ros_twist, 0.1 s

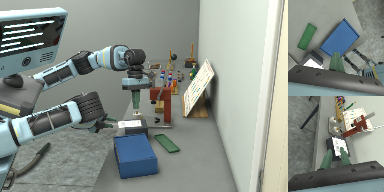R 483 215 101, 77 50 -40, 49 -6 87, 26. L 579 49 240, -3 -20 -98, -86 -49 13, 0. Base. Camera 391 -1127 687, 18 93 -32, 98 -19 -2

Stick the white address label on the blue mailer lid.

right_twist: {linear: {x: 0.054, y: 0.037, z: -0.030}, angular: {x: 0.00, y: -0.01, z: 0.08}}
right_gripper: {position: 0.026}
left_twist: {linear: {x: 0.000, y: 0.000, z: 0.000}, angular: {x: 0.00, y: 0.00, z: 0.00}}
left_gripper: {position: 0.000}
cmd_vel: {linear: {x: 0.000, y: 0.000}, angular: {z: 0.00}}
